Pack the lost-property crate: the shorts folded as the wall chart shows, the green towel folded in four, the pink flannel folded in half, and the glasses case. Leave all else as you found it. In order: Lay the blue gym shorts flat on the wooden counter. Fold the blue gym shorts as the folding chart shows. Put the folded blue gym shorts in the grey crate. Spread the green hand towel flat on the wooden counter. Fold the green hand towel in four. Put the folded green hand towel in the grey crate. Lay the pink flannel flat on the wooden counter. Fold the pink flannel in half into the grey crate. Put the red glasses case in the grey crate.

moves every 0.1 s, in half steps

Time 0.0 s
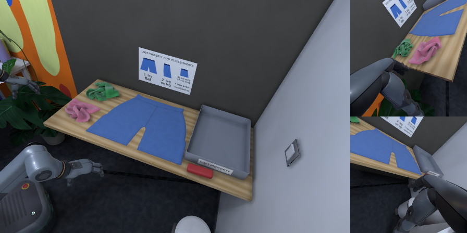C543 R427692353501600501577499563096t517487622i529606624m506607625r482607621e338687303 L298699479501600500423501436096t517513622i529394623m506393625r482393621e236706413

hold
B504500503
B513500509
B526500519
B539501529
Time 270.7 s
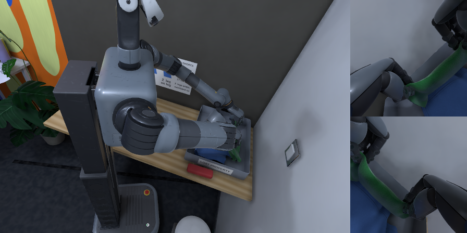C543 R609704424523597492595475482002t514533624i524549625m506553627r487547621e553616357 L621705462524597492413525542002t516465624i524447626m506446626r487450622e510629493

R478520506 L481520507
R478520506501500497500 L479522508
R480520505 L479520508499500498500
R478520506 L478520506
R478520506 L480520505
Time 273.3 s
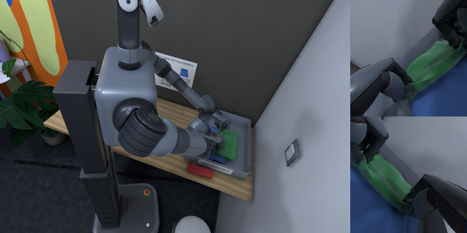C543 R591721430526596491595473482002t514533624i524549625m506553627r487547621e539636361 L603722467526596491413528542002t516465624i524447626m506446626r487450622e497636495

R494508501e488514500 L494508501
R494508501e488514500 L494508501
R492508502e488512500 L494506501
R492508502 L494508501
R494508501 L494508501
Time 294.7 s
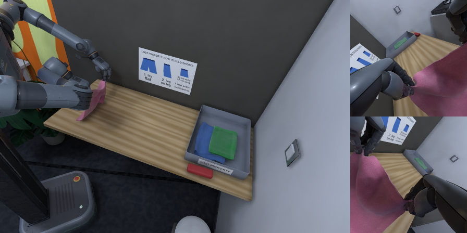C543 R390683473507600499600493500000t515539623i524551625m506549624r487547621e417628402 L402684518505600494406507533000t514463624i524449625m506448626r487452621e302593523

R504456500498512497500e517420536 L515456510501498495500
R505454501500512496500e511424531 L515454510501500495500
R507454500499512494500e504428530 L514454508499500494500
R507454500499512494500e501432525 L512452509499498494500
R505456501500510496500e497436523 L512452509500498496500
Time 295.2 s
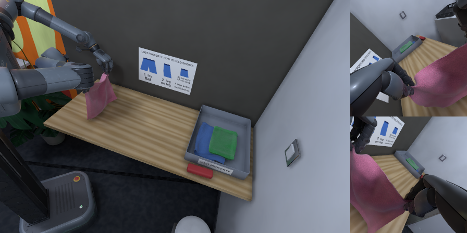C543 R392670473512599497599487488000t515540623i524551625m506549624r487547621e419608410 L407671522511599494406512532000t514463624i524449625m506448626r487452621e301588523

R505456501498510497500e497436518 L514452508500498496500
R507456500498512497500e492440518 L515454505501498495500
R508458502500512496500e492448514 L511460503501498495500
R507464500500510496500e493454509 L509462504500500496500
R504472500498506497500e492464510 L506472503500500496500
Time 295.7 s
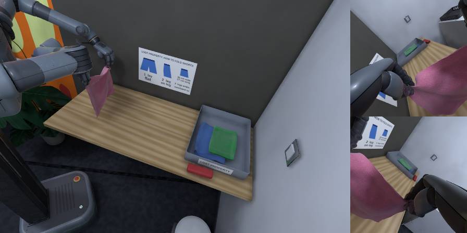C543 R394660473515599495597484480000t515540623i524551625m506549624r487547621e418593414 L410660523515599494406516531000t514463624i524449625m506448626r487452621e300583522

R503480501499504498500e497474506 L504480502
Re499488503
L502496499
hold
hold
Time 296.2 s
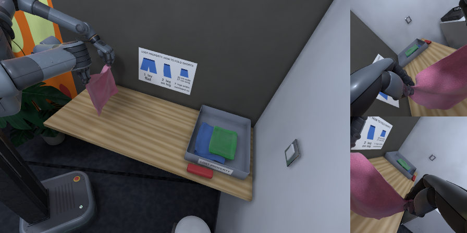C543 R394658473516599494596483478000t515540623i524551625m506549624r487547621e417589415 L411658523516599495406517531000t514463624i524449625m506448626r487452621e300582522

hold
hold
hold
L500500500
L502500503
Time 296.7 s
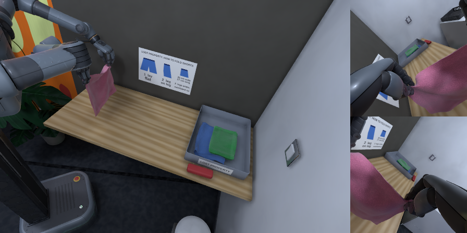C543 R394658473516599494596483478000t515540623i524551625m506549624r487547621e417589415 L411658523516599495406517531000t514463624i524449625m506448626r487452621e300582522

L502500508
L503498510
L503498510
L503500510
L502500508
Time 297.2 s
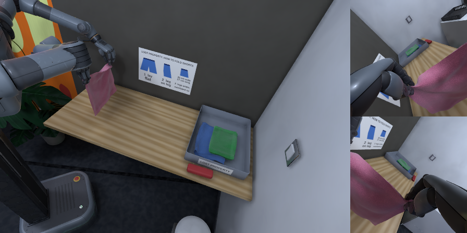C543 R394658473516599494596483478000t515540623i524551625m506549624r487547621e417589415 L411658526516599495406517531000t514463624i524449625m506448626r487452621e301583522

L502500508
L503498510
L503498510
L502500508
L502500508
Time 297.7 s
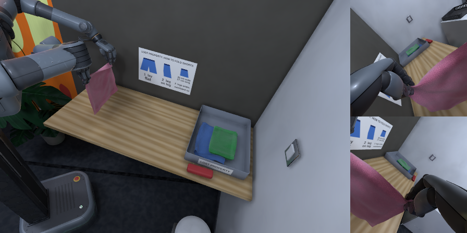C543 R394658473516599494596483478000t515540623i524551625m506549624r487547621e417589415 L412658528516599495406517531000t514463624i524449625m506448626r487452621e301585523

L503500510
L503498510
L499498498
hold
hold
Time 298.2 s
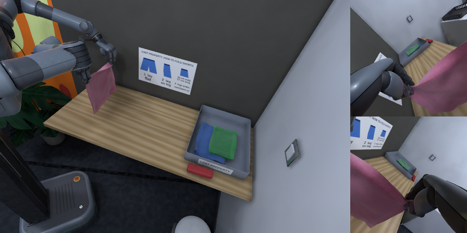C543 R395658473516599494596483478000t515540623i524551625m506549624r487547621e417589415 L412658529516599495406517531000t514463624i524449625m506448626r487452621e301585523

hold
hold
hold
hold
hold
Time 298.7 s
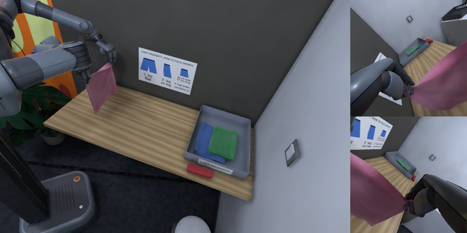C543 R395658473516599494596483478000t515540623i524551625m506549624r487547621e417589415 L412658529516599495406517531000t514463624i524449625m506448626r487452621e301585523

hold
hold
hold
hold
hold
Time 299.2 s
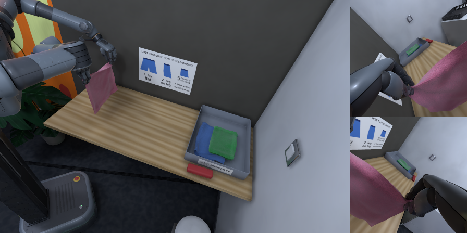C543 R395658473516599494596483478000t515540623i524551625m506549624r487547621e417589415 L412658529516599495406517531000t514463624i524449625m506448626r487452621e301585523

hold
hold
hold
hold
R500502500 L500502500
R500514500e500514500 L500514500e500514500
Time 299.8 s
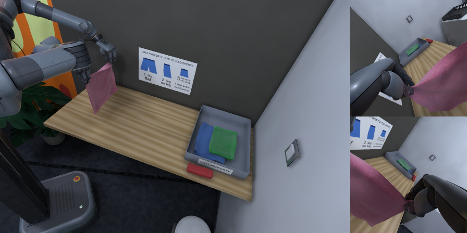C543 R395658474516599494596483478000t515540623i524551625m506549624r487547621e417589415 L412658529516599495406517531000t514463624i524449625m506448626r487452621e301585523

R499530498e500532500 L500530500e500532500
R499544498e500544500 L502544499e500544500
R500552500e500548500 L502552499e500548500
R500554500e498548501 L500554500e500548500
R500548500e500546500 L500550500e500548500
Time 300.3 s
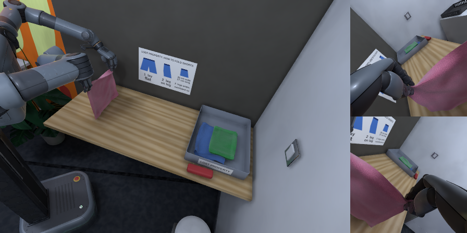C543 R394671474516599494596483478000t515540623i524551625m506549624r487547621e417600415 L412671529516599495406517531000t514463624i524449625m506448626r487452621e302596523

R500540500e502544499 L500540500e500544500
R499528498e503538498 L500528500e497538499
R501514497e503520498 L500514500e496520498
hold
hold
